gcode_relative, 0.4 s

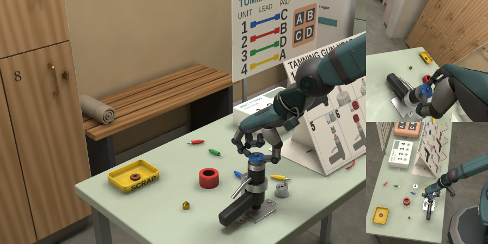R 473 162 133, 0 0 -100, 94 33 0, 17, tips 17 25 106, 17 68 108, 6 45 63. Camera -244 815 704, 75 -49 -44, -57 -82 -5

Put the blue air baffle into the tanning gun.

G91 G1 X0.0 Y0.0 Z0.0 A0.0 B0.0 C0.0 S28.1
M100 (thumb) -1.9 -11.2 2.0
M100 (index) -1.1 12.4 1.0
M100 (middle) 0.0 -0.5 2.4
